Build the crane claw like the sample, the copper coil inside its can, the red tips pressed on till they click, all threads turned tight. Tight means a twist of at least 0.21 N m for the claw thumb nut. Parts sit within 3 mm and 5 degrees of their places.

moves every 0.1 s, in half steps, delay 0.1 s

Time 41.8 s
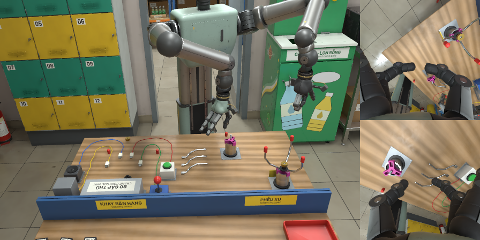C530 R530694561491599491418487444046t500467645i523603629m500531646r477599632e477586548 L621672557500600500438500422016t500518629i523398630m500484630r477398630e646570622

R427454418496536498500r500502498e407470502
R427454415497536497500e403474507
R430454418499536496500i500503497e408480512
R431452416500538494500e414484516
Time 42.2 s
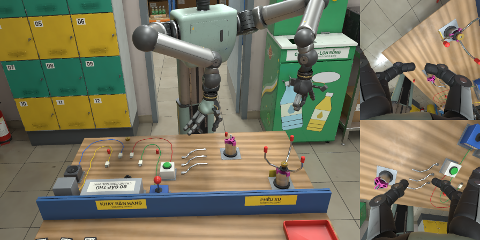C530 R515684543492599492406489469046t500467645i523599632m500531646r477598633e456580549 L621672557500600500438500422016t500518629i523398630m500484630r477398630e646570622

R433452415503542492500i500504496r500502498e420488519
R436452415505544490500i500504496e434480523
R444458427505542490500e452476522
R457466442505538490500r500503498e468486516
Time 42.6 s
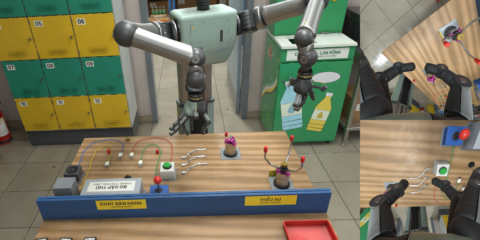C530 R501674525497600497400497500046t500467645i523600632m500531646r477596635e440576554 L621672557500600500438500422016t500518629i523398630m500484630r477398630e646570622

R471478459505524493500
R481486474503510497500r500504497
R491494487r500505496
hold
